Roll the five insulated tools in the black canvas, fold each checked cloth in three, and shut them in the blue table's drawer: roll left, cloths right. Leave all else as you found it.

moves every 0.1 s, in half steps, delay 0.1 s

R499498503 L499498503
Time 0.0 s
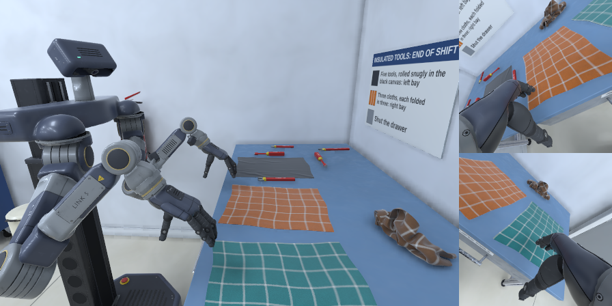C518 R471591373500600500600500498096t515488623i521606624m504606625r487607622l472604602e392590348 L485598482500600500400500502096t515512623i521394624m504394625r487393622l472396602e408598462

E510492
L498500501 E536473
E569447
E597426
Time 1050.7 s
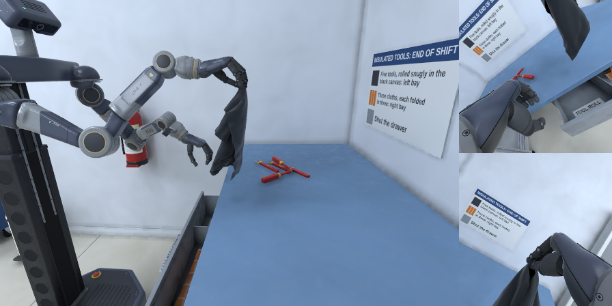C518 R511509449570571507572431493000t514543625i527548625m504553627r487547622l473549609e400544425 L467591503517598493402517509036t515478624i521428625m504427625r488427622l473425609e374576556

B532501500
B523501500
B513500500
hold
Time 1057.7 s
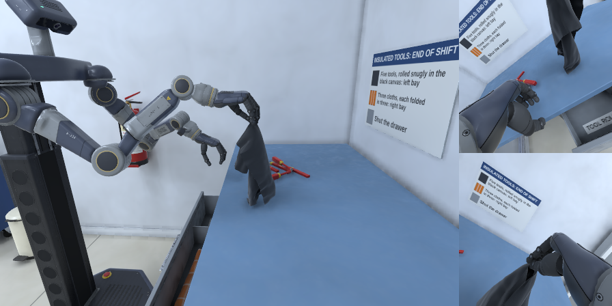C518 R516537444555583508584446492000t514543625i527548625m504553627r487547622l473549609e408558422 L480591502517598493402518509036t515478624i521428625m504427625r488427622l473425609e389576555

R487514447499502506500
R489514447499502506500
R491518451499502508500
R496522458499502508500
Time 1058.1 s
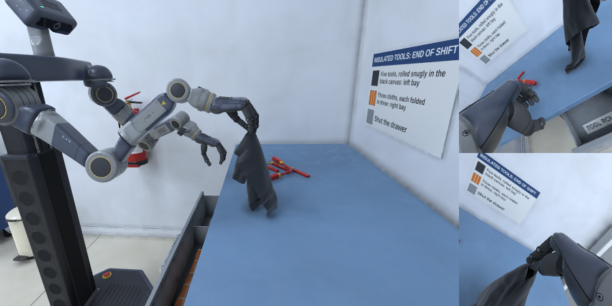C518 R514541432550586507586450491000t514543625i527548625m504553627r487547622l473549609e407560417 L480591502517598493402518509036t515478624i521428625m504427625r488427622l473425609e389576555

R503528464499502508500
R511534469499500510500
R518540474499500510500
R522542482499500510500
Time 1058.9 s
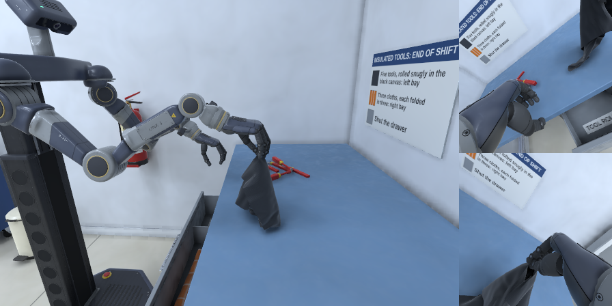C518 R521557421538592505592463490000t514543625i527548625m504553627r487547622l473549609e409557414 L480591502517598493402518509036t515478624i521428625m504427625r488427622l473425609e389576555

R516518498
R510512499
R504504500500500500500
hold
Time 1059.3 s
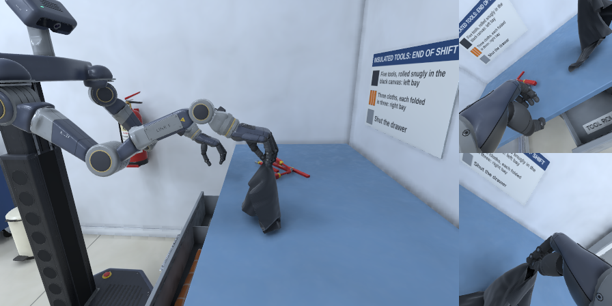C518 R525562421535594505593466490000t514543625i527548625m504553627r487547622l473549609e411554414 L480591502517598493402518509036t515478624i521428625m504427625r488427622l473425609e389576555

hold
hold
hold
hold
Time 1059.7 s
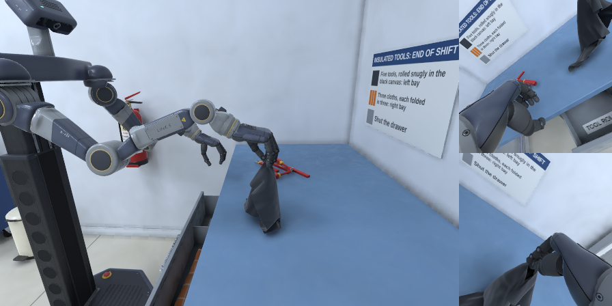C518 R526562421535594505594466490000t514543625i527548625m504553627r487547622l473549609e411553414 L480591502517598493402518509036t515478624i521428625m504427625r488427622l473425609e389576555

hold
hold
hold
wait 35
B501500500
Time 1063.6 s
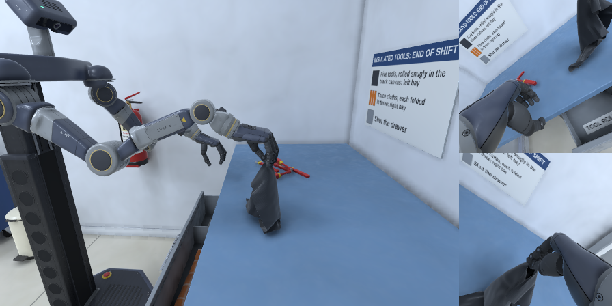C518 R526562421535594505593466490000t514543625i527548625m504553627r487547622l473549609e411553414 L480591502517598493402518509036t515478624i521428625m504427625r488427622l473425609e389576555

B508500500
B519499500
B531499500
B539498499
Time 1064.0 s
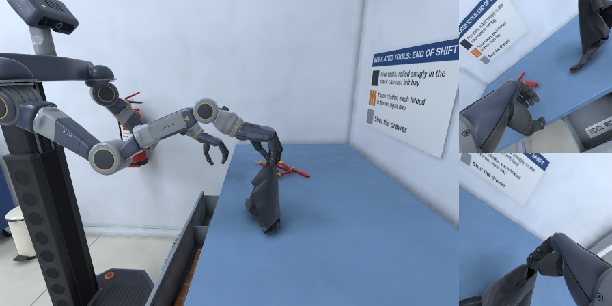C518 R530561420535593505593465490000t514543625i527548625m504553627r487547622l473549609e415553414 L484590501517598493402518509036t515478624i521428625m504427625r488427622l473425609e393576555

B544498499
B545498499
B542499500
B536499500
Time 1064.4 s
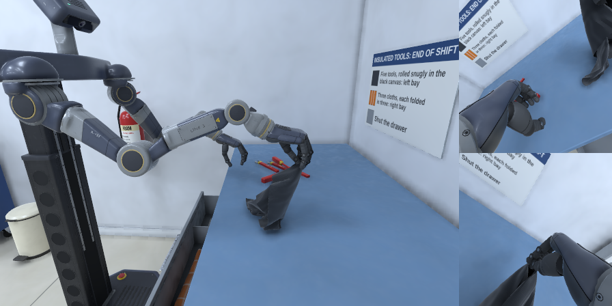C518 R551563416534594505594466490000t514543625i527548625m504553627r487547622l473549609e433553411 L505591498517598493402517510036t515478624i521428625m504427625r488427622l473425609e412575552

B527499500
B516499500
hold
hold
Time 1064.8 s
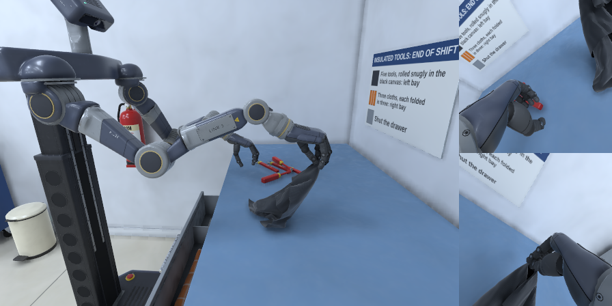C518 R561563415535594505594466490000t514543625i527548625m504553627r487547622l473549609e445554409 L515591497517598493402517509036t515478624i521428625m504427625r488427622l473425609e424576550

hold
hold
hold
hold
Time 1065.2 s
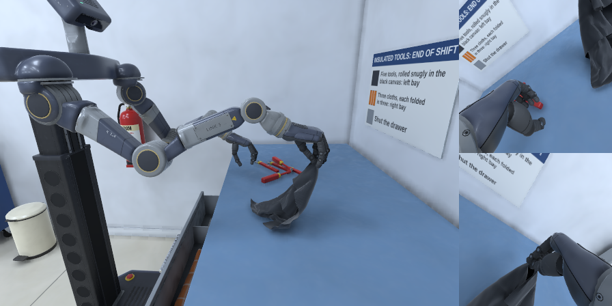C518 R559562415535594505593466490000t514543625i527548625m504553627r487547622l473549609e445553409 L514590497517598493402518509036t515478624i521428625m504427625r488427622l473425609e424576550

hold
hold
hold
hold
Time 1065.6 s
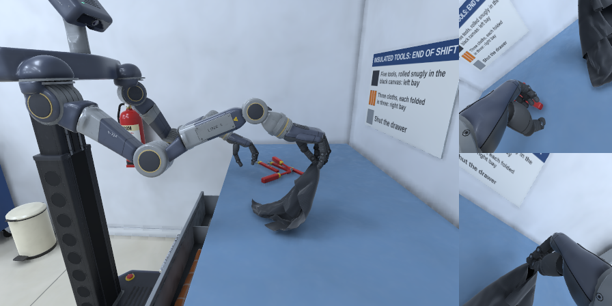C518 R560562415535594505593466490000t514543625i527548625m504553627r487547622l473549609e445553409 L514591497517598493402518509036t515478624i521428625m504427625r488427622l473425609e424576550

R500502500 L495500492
R500504500 L490500483500500502500
R500508498 L483500472500500504500
R502512498 L480502464501500506500
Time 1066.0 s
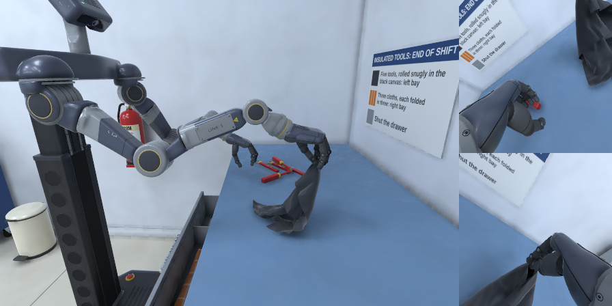C518 R560563415535594505593466490000t514543625i527548625m504553627r487547622l473549609e445553409 L513591494516598493402516509036t515478624i521428625m504427625r488427622l473425609e424576549

R504518496 L477506454499502508500
R504520496 L481508448499502510500
R502522496 L487512445499500510500
R501524494 L493514444499500508500
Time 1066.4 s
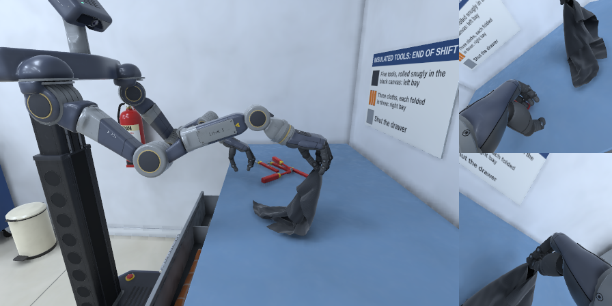C518 R561567415535594505594466490000t514543625i527548625m504553627r487547622l473549609e445554409 L509593484509599492401510510036t515478624i521428625m504427625r488427622l473425609e428575546

R501524492 L497518444501500508500e536484476
R501522492 L499522448501500508500
R501522492 L497524454501500508500
R499518492 L498520460501500506500
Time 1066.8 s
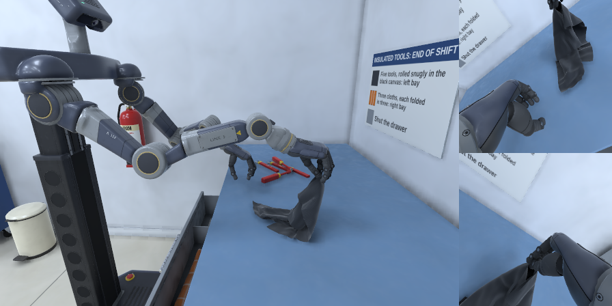C518 R562573413535594505593466490000t514543625i527548625m504553627r487547622l473549609e444554409 L508597472503600493401503510036t515478624i521428625m504427625r488427622l473425609e435573540

R497514494 L497514472500500504500
R498508496 L496510482
L497506492500500502500
hold
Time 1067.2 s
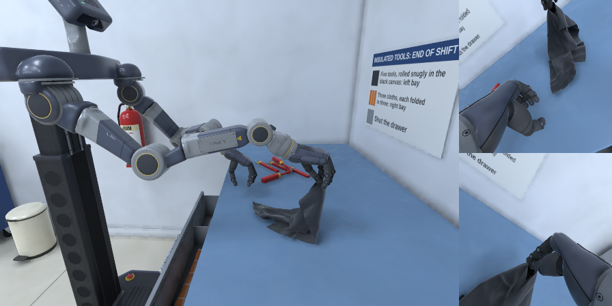C518 R563576412535594505593466490000t514543625i527548625m504553627r487547622l473549609e444555409 L508601467500600493401500510036t515478624i521428625m504427625r488427622l473425609e438572536

hold
hold
hold
L498498500
R496498502
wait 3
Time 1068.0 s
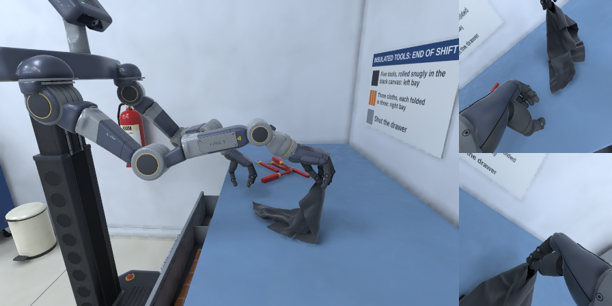C518 R563576412535594505593466490000t514543625i527548625m504553627r487547622l473549609e444555409 L508601466499600493401500510036t515478624i521428625m504427625r488427622l473425609e438571535

hold
R498500500
R502516500500498496500
R508536501499498492500
R510546501499500490500
R508540503499500490500
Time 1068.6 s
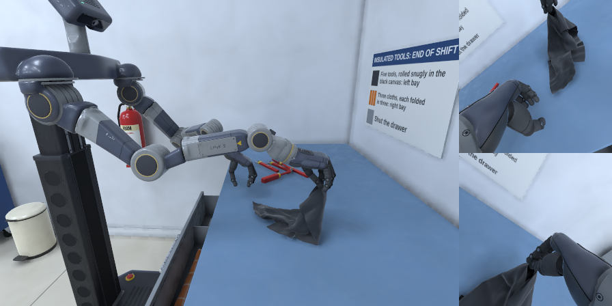C518 R564580412537593505593463491000t514543625i527548625m504553627r487547622l473549609e443556409 L508601466499600493401500510036t515478624i521428625m504427625r488427622l473425609e438571535

R502524502
hold
hold
B501500500
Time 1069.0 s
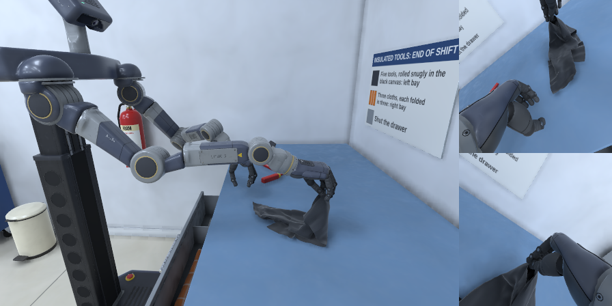C518 R566586412541591505591459491000t514543625i527548625m504553627r487547622l473549609e442557409 L508601466499600493401500510036t515478624i521428625m504427625r488427622l473425609e438571535

R498498500 B507498500
B519496500
B531493501
L508504497 B537492501
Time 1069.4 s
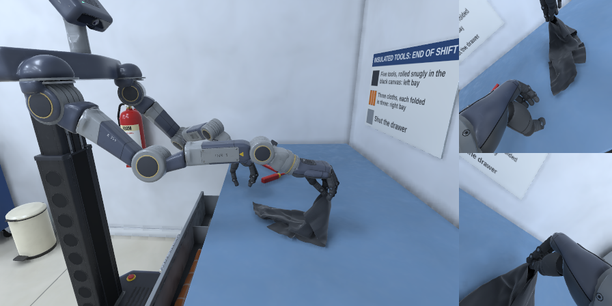C518 R568585412542591505591459491000t514543625i527548625m504553627r487547622l473549609e446557408 L510600466500600493401500510036t515478624i521428625m504427625r488427622l473425609e442571534

L506502497500500500500 B537492501
B531493501
B520495501
hold
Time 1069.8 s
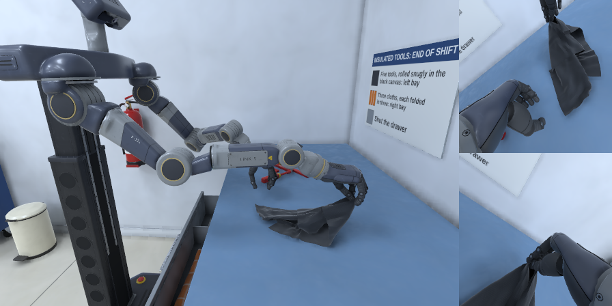C518 R586587407541591505591460491000t514543625i527548625m504553627r487547622l473549609e461557404 L528601460499600493400500510036t515478624i521428625m504427625r488427622l473425609e457571529

hold
hold
hold
L506504499
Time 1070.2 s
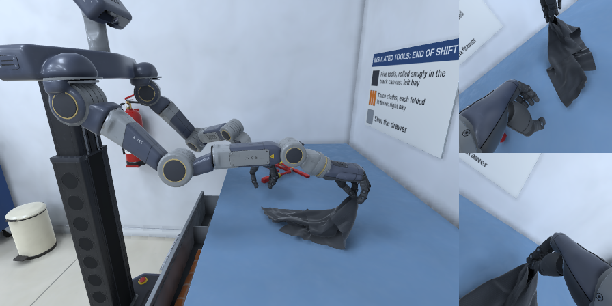C518 R585585406541591505591459492000t514543625i527548625m504553627r487547622l473549609e463558403 L527600460500600493400501510036t515478624i521428625m504427625r488427622l473425609e458572529

hold
hold
hold
hold
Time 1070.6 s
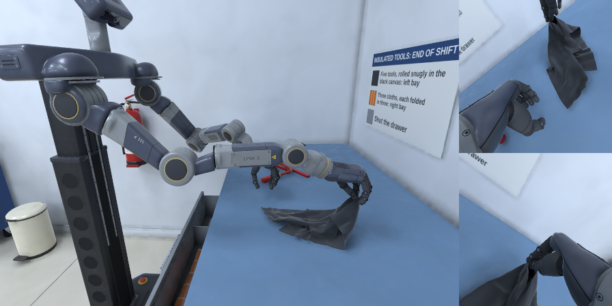C518 R586586406541591505591460492000t514543625i527548625m504553627r487547622l473549609e463557403 L529601460499600493400500510036t515478624i521428625m504427625r488427622l473425609e458572529

hold
R498506500
R500512500500500498500
R498520502500500496500
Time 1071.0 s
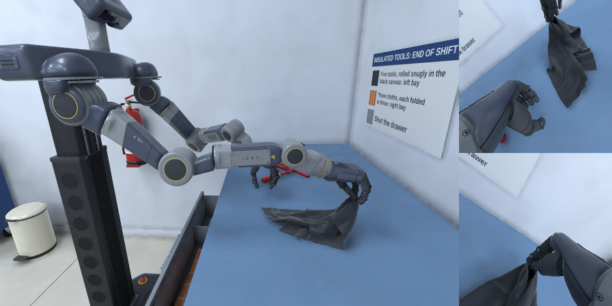C518 R586586406541591505591459492000t514543625i527548625m504553627r487547622l473549609e463557403 L528601460499600493400500510036t515478624i521428625m504427625r488427622l473425609e458572529

R498528502500500496500
R496534502499502494500
R496536502499502494500
R496540502499500494500
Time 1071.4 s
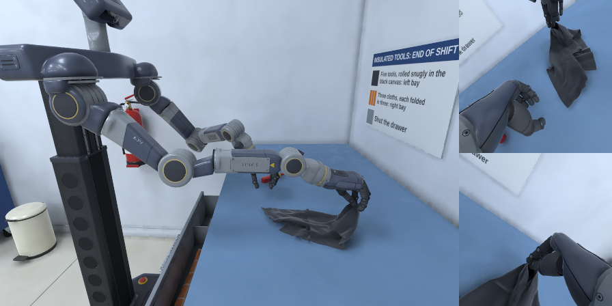C518 R587592407544590505590457491000t514543625i527548625m504553627r487547622l473549609e462559404 L528601460500600493400500510036t515478624i521428625m504427625r488427622l473425609e458572529

R496540504499500494500
R493540507500500496500
R491534507500500496500t504528488
R492522505500500496500t503520491i493492496m501493496r500502500l499502500
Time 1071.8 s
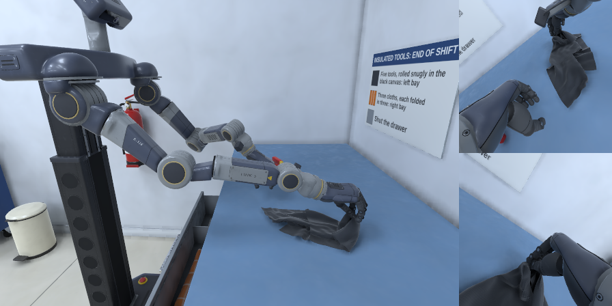C518 R586602407547588504588453491000t514543625i527548625m504553627r487547622l473549609e461560405 L528601460499600493400500510036t515478624i521428625m504427625r488427622l473425609e458572529

R494510505t502508497i494499499m500497498r500505500l499505500
Rt502493500i497509501m500504499r500512501l500508500
Rt504491500i499509500m500503498r500510500l500508500
Rt505491500i499509500m501504499l499507500
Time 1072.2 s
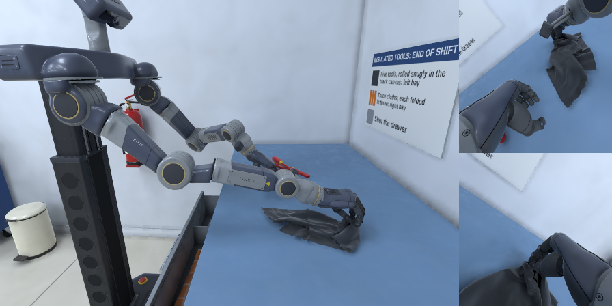C518 R586605408549587504587452491000t511542624i522552626m504556626r487553622l472554609e461561405 L528601460500600493400500510036t515478624i521428625m504427625r488427622l473425609e458572529

Rt501495500i499504500m500502500l500504500
Rt500499500i499500500
Rt499498500i500501500m500502500r500503500l501503500
Rl500503500
hold
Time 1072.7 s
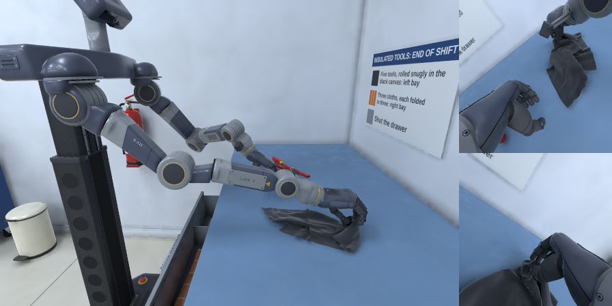C518 R586605408549587504587452491010t515534624i520560626m504559625r487560622l473561609e461561405 L528601460499600493400500510036t515478624i521428625m504427625r488427622l473425609e458572529

hold
Rt500497500i500503500m500503500r500503500l500503500
hold
hold
hold
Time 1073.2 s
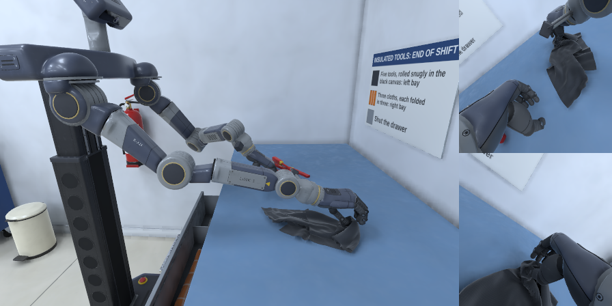C518 R586605408549587504587452491019t515530624i521564626m504564625r487564622l473566609e461561405 L528601460499600493400500510036t515478624i521428625m504427625r488427622l473425609e458572529

Rt500497500i500503500m500503500r500503500l500503500
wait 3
Rt501497500i500503500m500503500r500503500l500503500
hold
hold
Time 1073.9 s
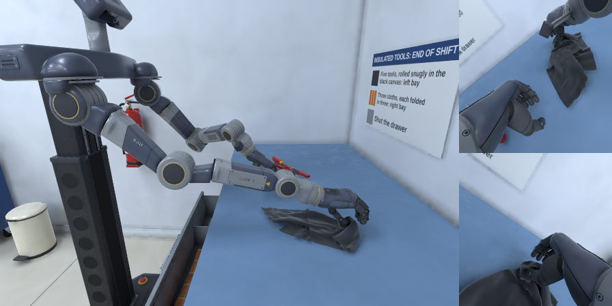C518 R586605408549587504587452491026t515527624i521567626m504567625r487568622l473570609e461561405 L528601460499600493400500510036t515478624i521428625m504427625r488427622l473425609e458572529

Rt500499500
Rt500497500i500503500m500503500r500503500l500503500
hold
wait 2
R496496500t500498500i500501500m500501500r500501500l500501500
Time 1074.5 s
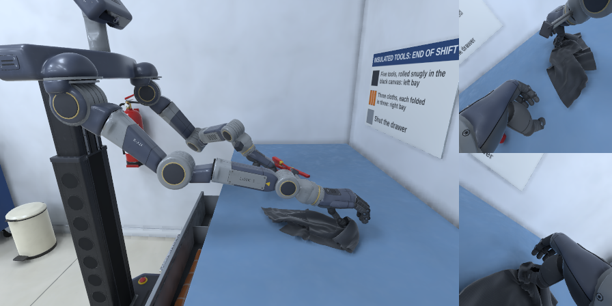C518 R586605408549587504587452491035t515522624i521572626m504572625r487573622l473574609e461561405 L528601460499600493400500510036t515478624i521428625m504427625r488427622l473425609e458572529

R496486500500500504500
R494474501501500508500t500498500i500501500m500502500r500501500l500502500
R490456501501500510500m500501500
R486448501501500512500t500499500i500501500m500501500r500501500
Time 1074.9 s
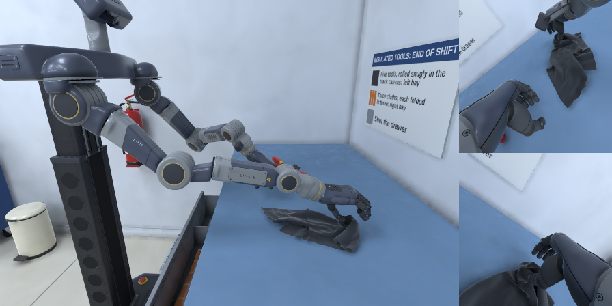C518 R585602408545589505589455491038t515521624i521573626m504574625r487574622l473576609e461561405 L528601460499600493400500510036t515478624i521428625m504427625r488427622l473425609e458572529

R482454502501500514500t500499500
R476466502501500514500
R460480502503500516500
R442490501506498518500t500501500i500498500m500499500r500499500l500499500
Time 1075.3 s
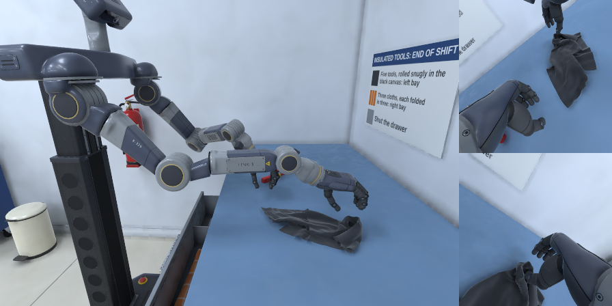C518 R580593409536593506593465490039t515520624i521574626m504574625r487574622l473576609e460562404 L528601460499600493400500510036t515478624i521428625m504427625r488427622l473425609e458572529

R424494503506498518500i500499500
R412494504506500518500i500498500
R408496505506500520500i500499500m500499500
R412498504506498520500
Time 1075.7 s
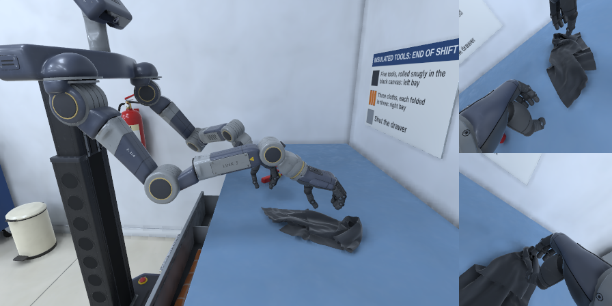C518 R563592410523597510597478490037t515521624i521572626m504573625r487574622l473576609e452570404 L528601460499600493400500510036t515478624i521428625m504427625r488427622l473425609e458572529

R418502504508498517500
R426504505507498515500
R430510507507500513500
R434514506507500513500
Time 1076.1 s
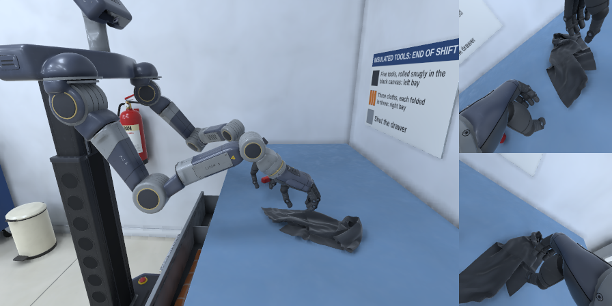C518 R546593411512598515599490490036t515521624i521572626m504572625r487573622l473576609e443577404 L528601460499600493400500510036t515478624i521428625m504427625r488427622l473425609e458572529

R442516505507498511500
R452514504507498509500
R466512503505500508500
R478508502503500506500
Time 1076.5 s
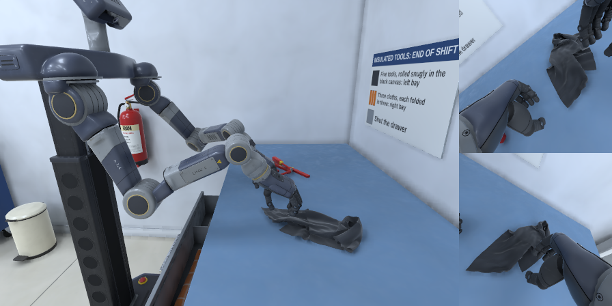C518 R534596412504598520599498490036t515521624i521572626m504572625r487573622l473576609e436581404 L528601460499600493400500510036t515478624i521428625m504427625r488427622l473425609e458571529

R488504501
R494500501
hold
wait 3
R500500500
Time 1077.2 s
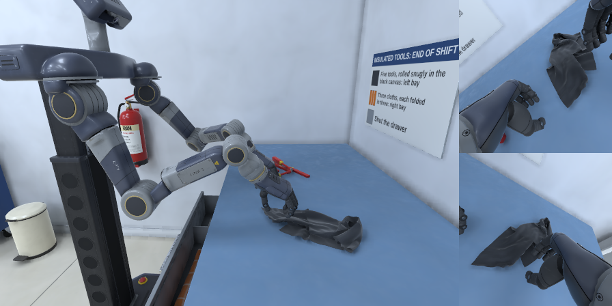C518 R532597412502598521600500490036t515521624i521572626m504572625r487573622l473576609e435582404 L528601460500600493400500510036t515478624i521428625m504427625r488427622l473425609e458571529

hold
hold
hold
R497498492500502500500 L499500494500498500500
R499498484500504500500 L501500488498496500500
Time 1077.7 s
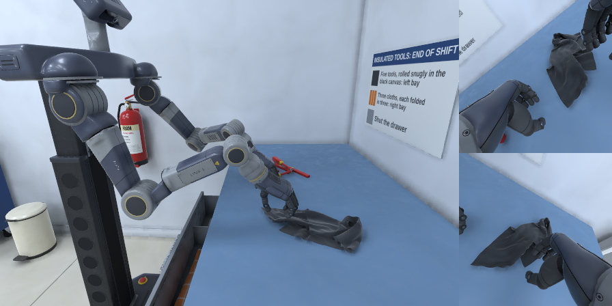C518 R532597412502598521600500490036t515521624i521572626m504572625r487573622l473576609e435582404 L528601460499600493400500510036t515478624i521428625m504427625r488427622l473425609e458571529

R500498474500508500500 L502502480496492500500
R499498464500512500500 L501504470496490500500
R498500456500514500500 L500508462496488500500
R497500452498514500500 L502512456498486498500
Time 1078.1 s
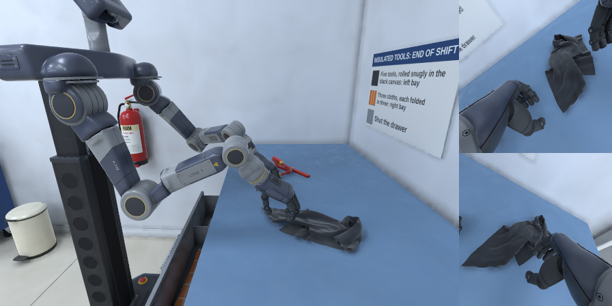C518 R532597407503598521599500484036t515521624i521572626m504572625r487573622l473576609e435582403 L529602456499600491400500504036t515478624i521428625m504427625r488427622l473425609e460571525

R499502448496514500500 L501516448498486498500
R499504448496514500500 L501518446498486500500
R498504460496512500500 L500522456500488500500
R500504474496510500500 L497524470502490500500
